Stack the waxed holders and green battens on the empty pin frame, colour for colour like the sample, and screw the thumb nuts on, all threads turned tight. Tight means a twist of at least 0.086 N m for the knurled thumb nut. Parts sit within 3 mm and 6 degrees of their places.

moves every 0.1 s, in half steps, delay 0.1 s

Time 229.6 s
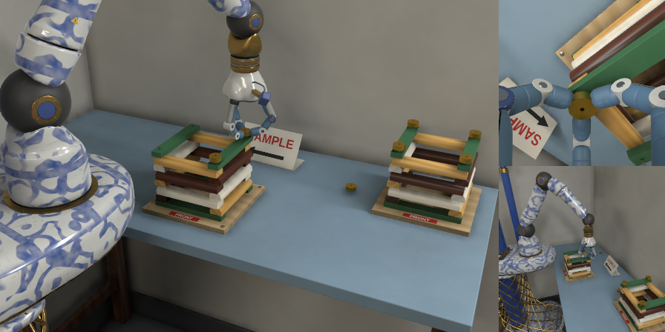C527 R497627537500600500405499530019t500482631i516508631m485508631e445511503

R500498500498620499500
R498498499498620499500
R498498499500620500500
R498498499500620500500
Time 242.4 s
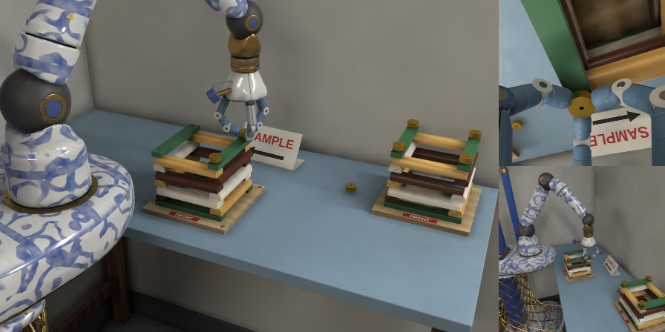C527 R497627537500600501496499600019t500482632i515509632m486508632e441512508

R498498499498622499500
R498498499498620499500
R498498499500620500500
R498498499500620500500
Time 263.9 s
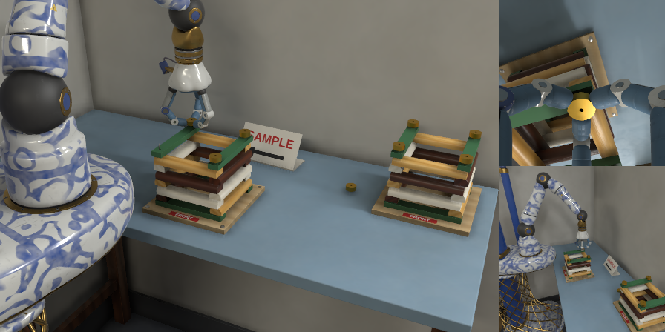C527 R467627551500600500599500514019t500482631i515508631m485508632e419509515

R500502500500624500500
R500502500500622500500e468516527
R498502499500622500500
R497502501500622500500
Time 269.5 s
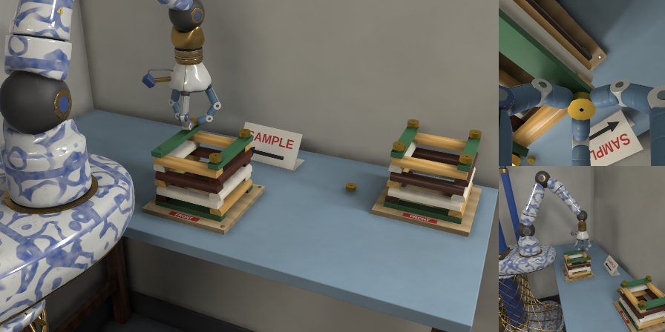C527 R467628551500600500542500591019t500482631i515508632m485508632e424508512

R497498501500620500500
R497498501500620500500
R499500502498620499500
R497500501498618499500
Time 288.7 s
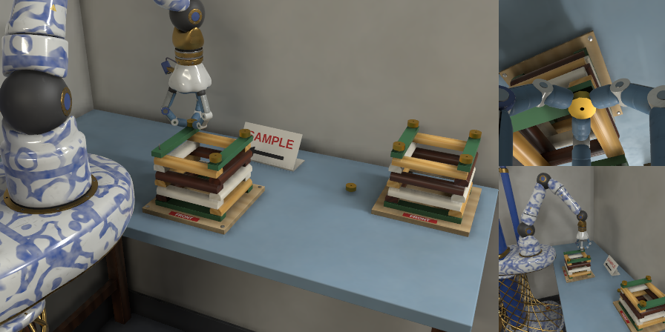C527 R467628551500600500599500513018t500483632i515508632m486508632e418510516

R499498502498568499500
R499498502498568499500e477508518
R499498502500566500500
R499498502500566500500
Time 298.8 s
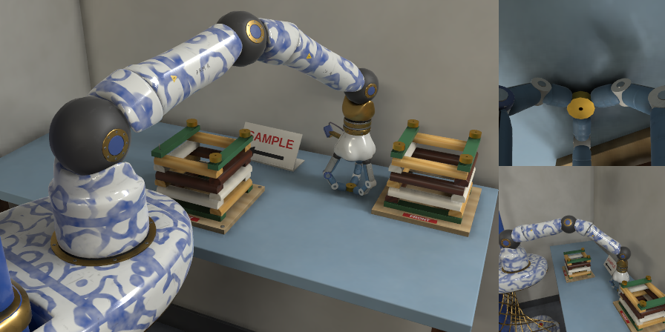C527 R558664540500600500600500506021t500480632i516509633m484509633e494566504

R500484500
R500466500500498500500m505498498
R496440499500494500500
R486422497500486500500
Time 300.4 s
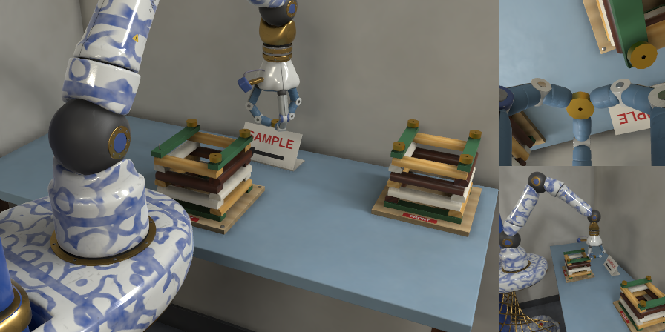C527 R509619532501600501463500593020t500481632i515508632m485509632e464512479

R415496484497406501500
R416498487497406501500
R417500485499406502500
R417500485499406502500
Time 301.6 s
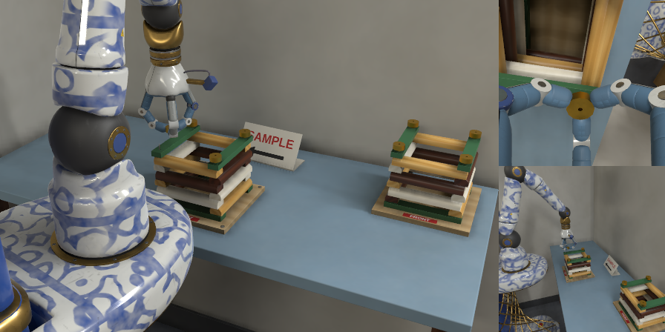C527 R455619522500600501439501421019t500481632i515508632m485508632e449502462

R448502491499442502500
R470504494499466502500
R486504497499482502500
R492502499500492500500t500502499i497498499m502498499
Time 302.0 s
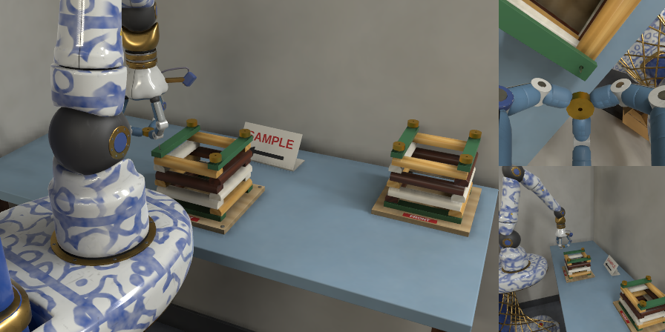C527 R447620521500600500466500406019t500481632i515508632m485508632e448502461

R498502499500498500500
R500500500
hold
hold
hold
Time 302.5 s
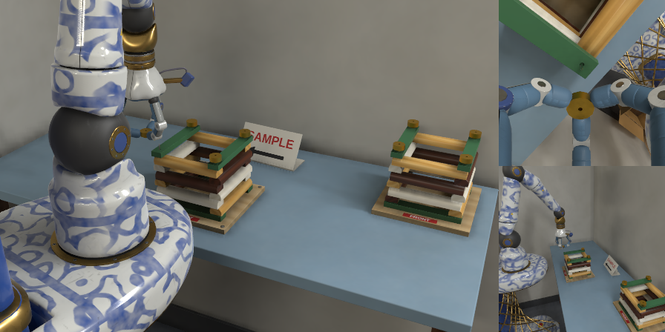C527 R447620521500600500467500406020t500481632i515509632m484508632e448502461

R518504502e498504506
R532510504
R528516505
R518520504
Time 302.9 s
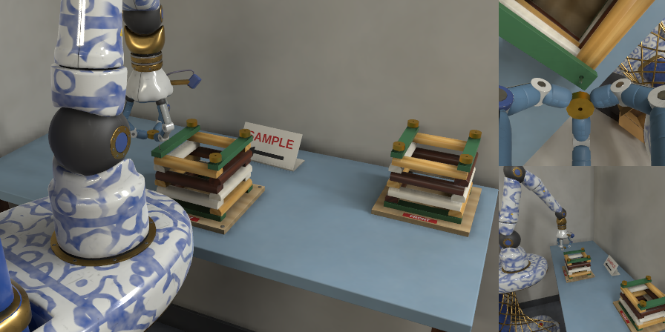C527 R451622522500600500467500406020t500481632i515509632m484508632e449502463

R508518501
R503514499
R500508500
hold
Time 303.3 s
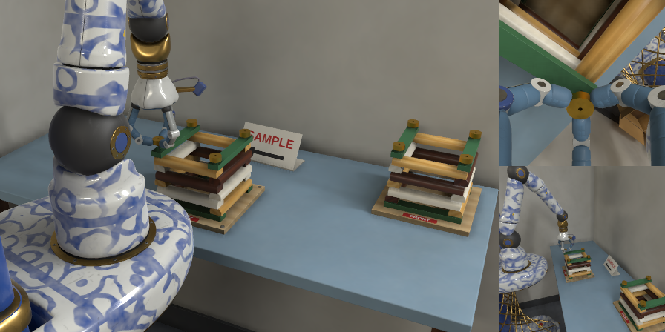C527 R452625522500600500467500406020t500481632i515508632m484508632e450503466

hold
hold
R500504500t500504498i494496496m506496496
R500510500
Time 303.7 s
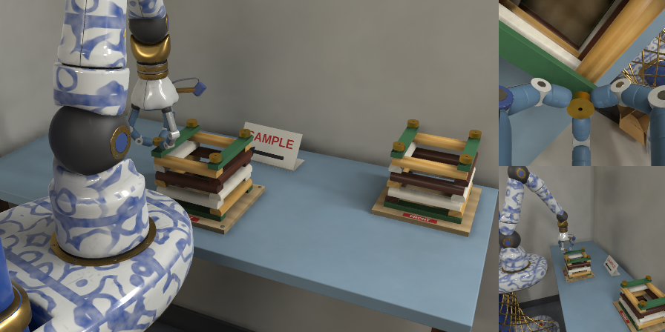C527 R452626522500600500467500406020t500481632i515508632m484508632e450503466

R500510500t500505498
R500506500500504500500i494496496m506496496
R500502500500528500500t500505497i493495495
R500502500500558500500t500506497i492495495m507495495
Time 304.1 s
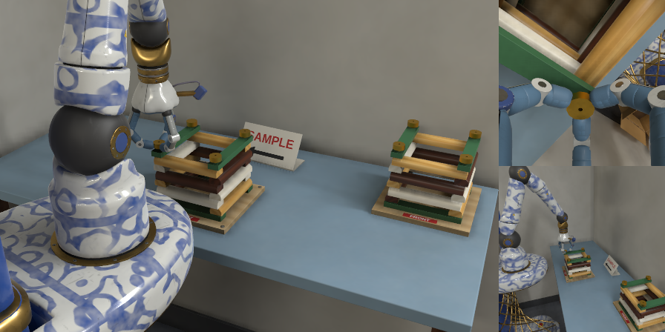C527 R453627522500600500463500407019t500482632i515508632m485508632e451504467

R500500500500588500500
R500500500500608500500
R500500500500618500500
R500500500498620499500
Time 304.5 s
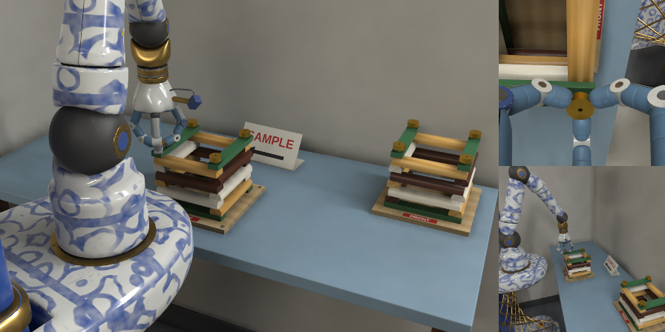C527 R452627522500600501408500461018t500482632i515508632m485508631e448504467

R500500500498620499500
R500500500500622500500
R500500500500620500500
R501500498500620500500
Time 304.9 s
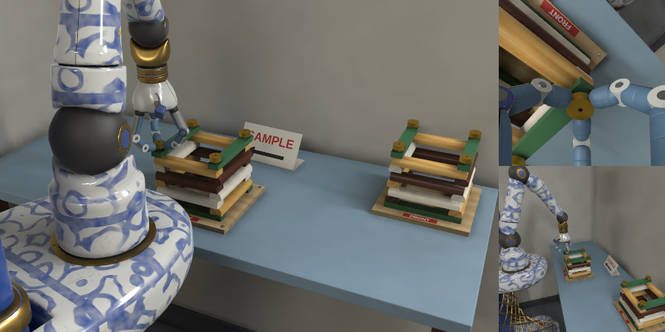C527 R452627522500600500407500538018t500482632i515508632m485508631e446504468

R501500498500620500500
R501500498500620500500
R501500498500620500500
R501500498500620500500e480502504
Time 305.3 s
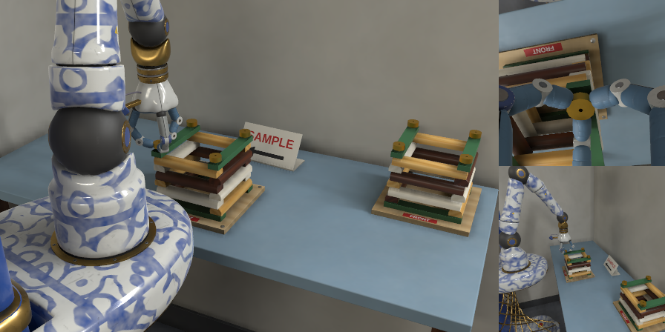C527 R452627522500600500482500598018t500482631i515508632m485509631e443504469

R499500497500620500500
R499500497500620500500
R499500497500622500500
R499500497500622500500
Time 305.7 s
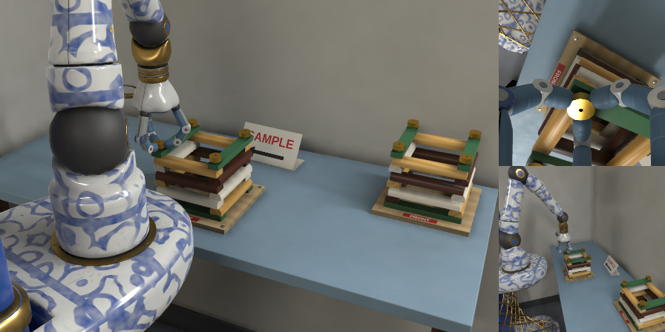C527 R453627522500600500565500576019t500482631i515508632m485509631e439504469

R499500497500620500500m507493495
R499500497500620500500
R497500497500620500500
R497500497500620500500
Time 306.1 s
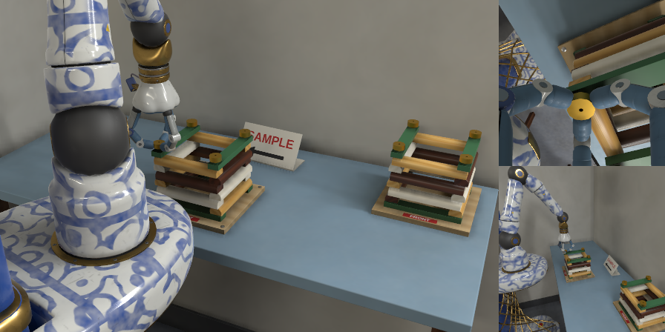C527 R453627522499600500600501507019t500482631i515509632m485509631e437504470

R497500497498620499500
R496500499498620499500e471504505
R496500499501622498500
R496502499501616498500t500504498i493496496m505495497
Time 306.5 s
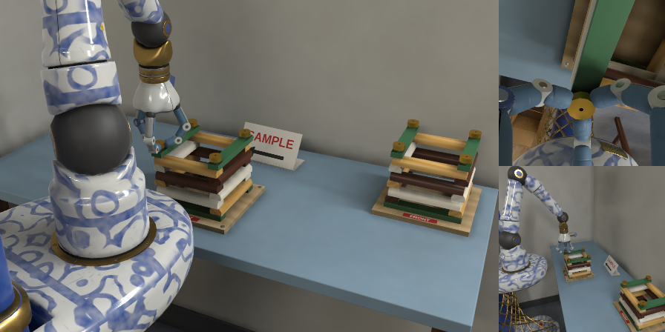C527 R453627522500600500560501420018t500482632i515508632m486509631e432505470

R498502499498598499500t500501499i498498499m502498499
R498500499498570499500t500499500i500501500m499500500
R497500501500514500500t500499500i501501500m499501500
R498502499500456500500t500498500i501501500m498501500
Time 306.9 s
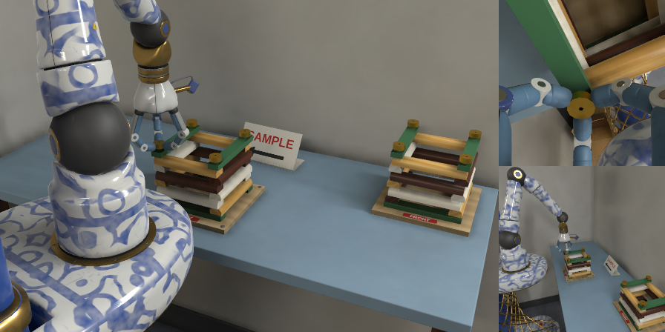C527 R453627522500600500516500401021t500481632i517509633m485509632e429506471

R500500500500412500500t500498500i502501500m497501500
R500498500500390500500t500498500
R500496500502382501500
R500496500502380501500i501501500m499501500
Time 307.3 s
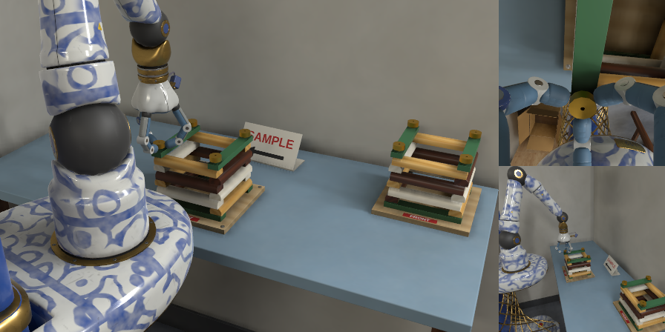C527 R452627522500600500571500430026t500478632i518510633m482510632e432505470

R500496500500380500500
R500498500500380500500
R500500500499380502500m499500500
R500500500499380502500m499500501
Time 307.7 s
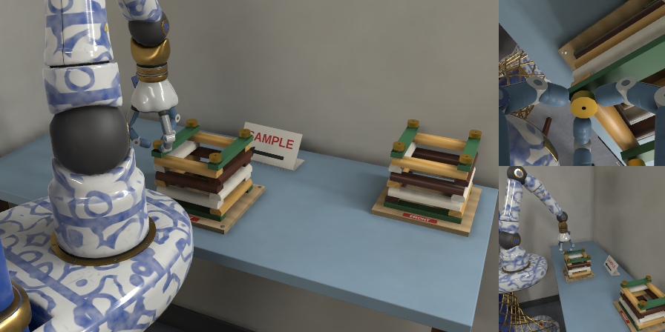C527 R452627522500600500597500523028t500478632i519511633m482511632e438504469

R500498500500378500500t500499501
R500498500500380500500
R500500500500380500500
R502500501499382502500
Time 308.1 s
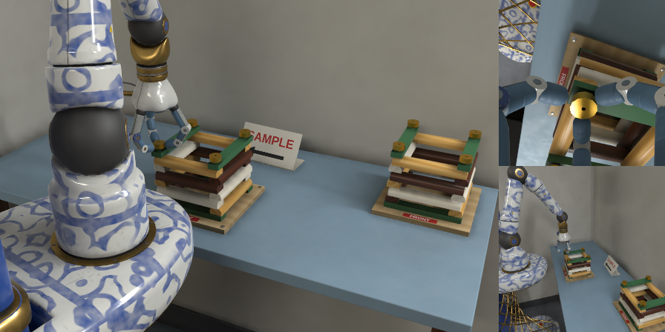C527 R452627522501600500543500590029t500477633i519511633m481511633e441504468

R500500500499380502500
R500500500500380500500
R500500500500380500500e505500497
R500498500500380500500
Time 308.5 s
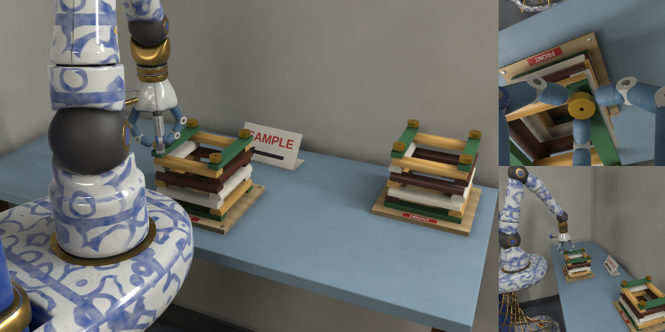C527 R452627522501600500456500590029t500477633i519511633m481511633e443504468

R500498500500380500500
R500500500500380500500
R500500500499380502500
R501500498499380502500
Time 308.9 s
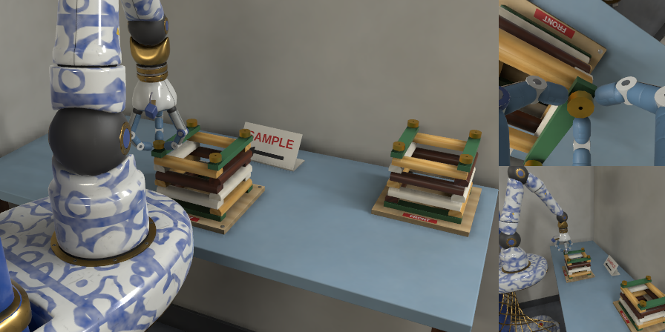C527 R452627522500600500403500523029t500477633i519511633m481511633e446504467

R501500498500380500500
R500500500500380500500
R500502500500380500500
R500502500500382500500t500503500i498498500m503499500
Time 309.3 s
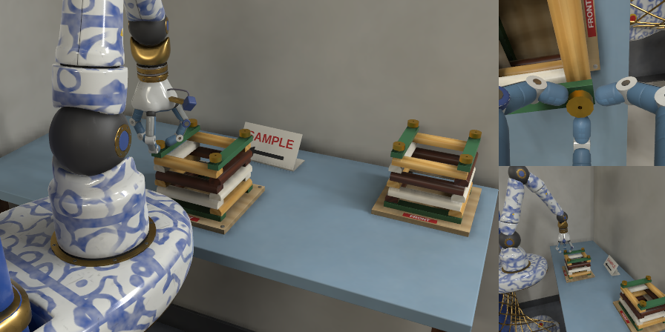C527 R452627522500600500415500448029t500477633i519511633m481511633e448504467

R500502500500400500500t500505500i496497500m504497500
R500502500500424500500t500505500i496497500m504497500
R500500500502458501500t500499500i495498500m505497500
Ri500500499m505498500
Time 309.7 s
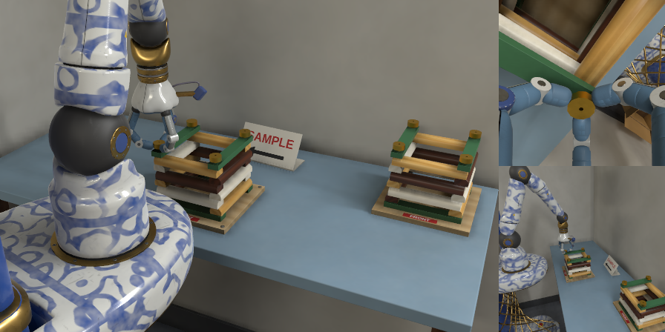C527 R452627522500600500467500406021t500480633i516509633m485509633e451504467

R500500500500498500500t500502498i496498497m503499497
Rt500506497i493496495m505497495
R502500501500506500500t500504498i495497497m503499497
R500498500500530500500t500504498i495497497m504498497
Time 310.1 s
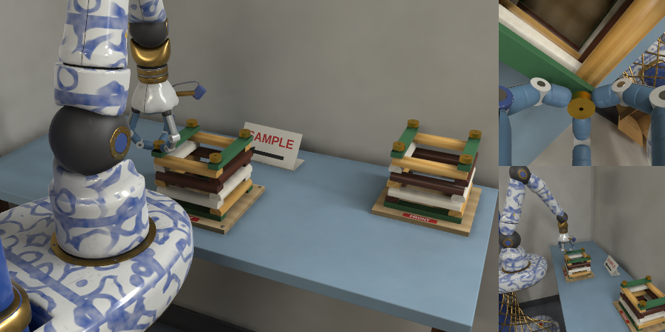C527 R452627522500600500468500405020t500481632i516509632m485508632e451504467

R500498500500558500500i494496497m505497497
R500498500500588500500t500505498i493496496m506496496
R500498500500610500500i492496495m507495495
R500500500500618500500t500506497i492495495m508495495e480498504
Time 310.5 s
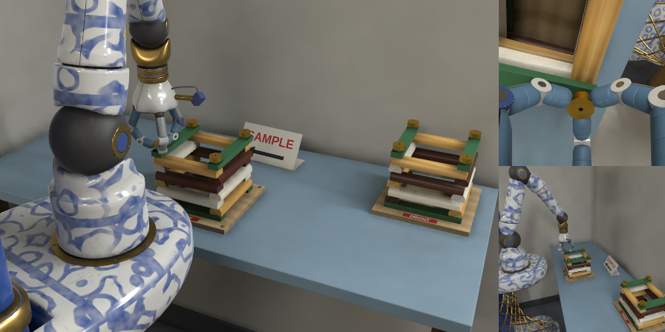C527 R452627522500600500426500433019t500481632i516508632m486508632e450504467

R500500500500620500500i491495494m508495494
R500498500500620500500
R501498498500620500500
R501498498500620500500
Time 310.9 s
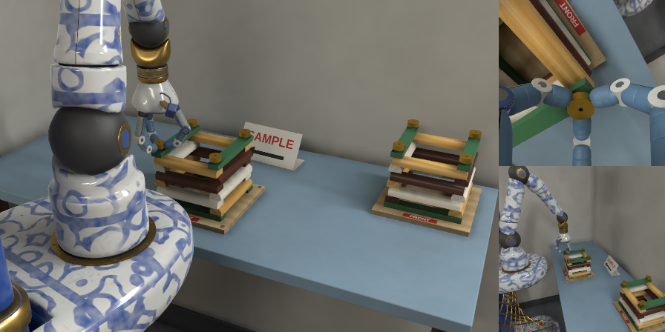C527 R452627522500600501404500527019t500482632i515508632m485508632e446504468

R501498498498620499500
R501498498500620500500
R501498498500620500500
R499498497500620500500
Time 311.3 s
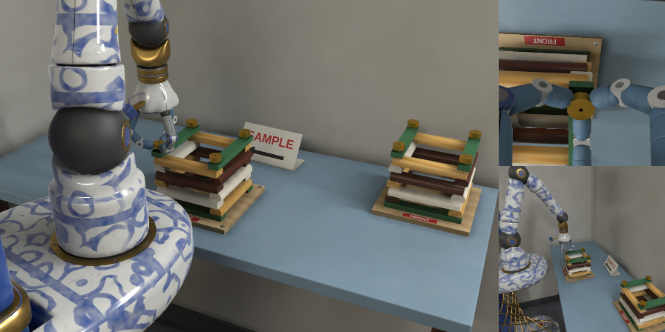C527 R453627522500600500460500592019t500482632i515508632m485509632e443504469

R499498497500620500500
R499498497500620500500
R499498497500620500500e480502502
R499498497500620500500m509493494
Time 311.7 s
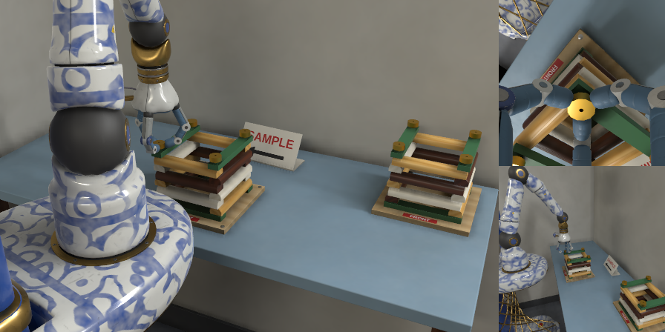C527 R453627522500600500546500589019t500482632i515509632m485509632e440504469

R499498497500622500500
R499498497500620500500
R499498497500620500500
R497498497500620500500
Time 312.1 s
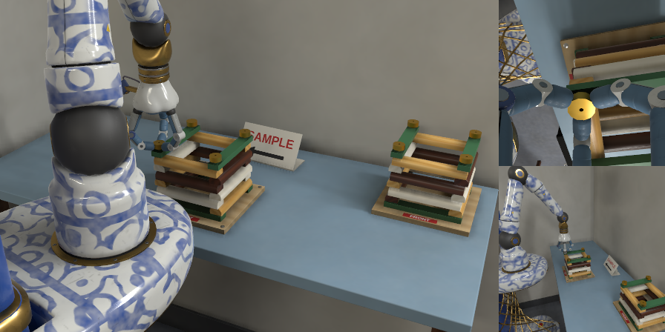C527 R453627522500600500595500530019t500482632i515509632m485509632e438504470

R497498497498620499500
R497498497498620499500
R496498499501622498500e472504501
R498498499501620498500
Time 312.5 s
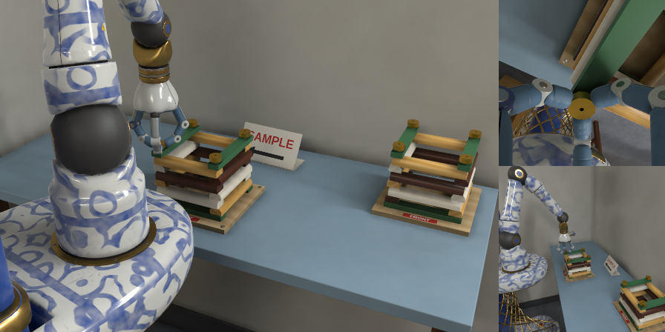C527 R453627522499600500576500435019t500482632i516508632m486508632e433505470

R498500499500616500500t500504498i493496496m506495496
R498500499500600500500t500501500i497499499m502498499
R498498499498572499500t500499500i501500500m499500500
R498498499498514499500t500499500i501501500m499501500
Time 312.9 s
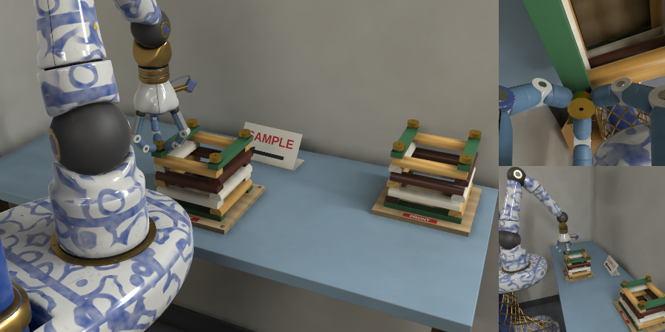C527 R453627522499600500514500401021t500481633i517509633m485509633e428506471

R498500499500456500500t500498499i501501499m498501499
R500500500500412500500t500498499i501501499
R500498500500390500500t500497500i502501500m497501500
R500496500502382501500t500498500i502501500m498501500
